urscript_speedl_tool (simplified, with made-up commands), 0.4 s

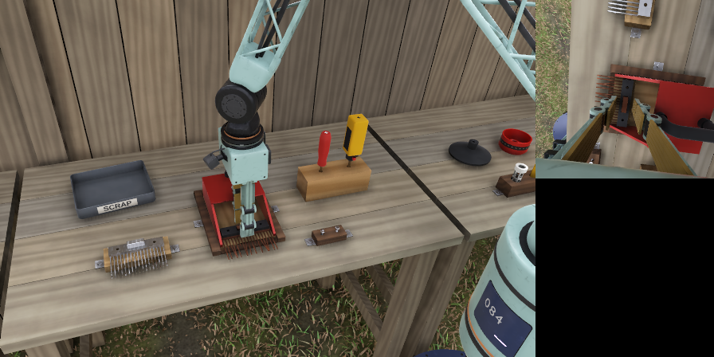R -32 775 824, 2 100 0, -31 0 95, 40. Base. Camera 825, 2 61 79, 100 -3 0

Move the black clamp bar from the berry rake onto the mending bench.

speedl(in_tool([0.001, 0.000, 0.008, 0.00, 0.00, 0.00]), a=5)
rq_move(197)
set_base([0.000, 0.000, 0.000])
